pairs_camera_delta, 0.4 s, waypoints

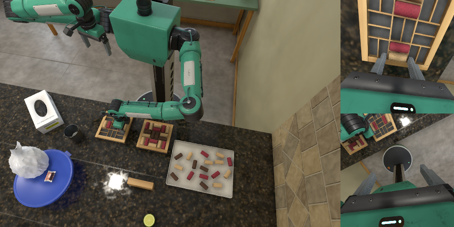R -330 -297 877, 0 50 87, -89 -40 22, 110. L -267 79 1119, -2 50 86, 21 -84 50, 53. Base. Camera 1049, 0 -50 -87

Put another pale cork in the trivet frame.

R: position x=+0 y=+0 z=+0 | L: position x=+0 y=-5 z=-9 rotation rx=-0.3 ry=-0.1 rz=-0.2 | base forward=+0 left=+0 turn_left=+0.0
